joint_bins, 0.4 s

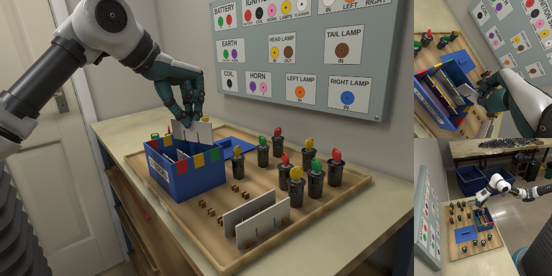R joints 24 34 107 34 -84 -12, 536 -388 1020, 13 -18 -97, 95 30 7, 0, tips 15 41 124, 24 53 125, 7 54 125, -11 43 56, -22 42 50. Torso joints 391. Base. Camera 318 -825 1163, 47 81 -35, 84 -54 -11

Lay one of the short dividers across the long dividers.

143 135 112 205 111 33 1 128 128 128 128 128 128 128 128 128 128 128 128 128 128 128 128 128 128 128
